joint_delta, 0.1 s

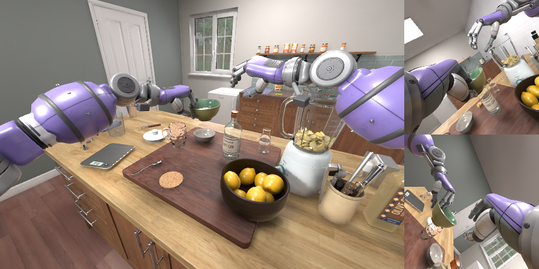R joints 105 43 -55 87 91 -37 -33, 659 -98 394, 70 33 -63, 24 73 64, 35, tips 15 22 124, 21 71 125, 4 72 125, -12 72 122. L joints 110 37 -72 73 116 -37 -32, 667 47 311, 35 -49 -80, -46 65 -60, 0, tips 16 -37 124, 22 -51 126, 4 -50 125, -12 -57 121. Torso joints 469. Head 2 26. Camera 160 3 479, 90 3 -44, 4 -100 0

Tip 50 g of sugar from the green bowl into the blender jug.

R578476413435614429569501t500500500i500500500m500500500 L498500501501501502498500t504464481i497522489m500509494r500502499 E499500
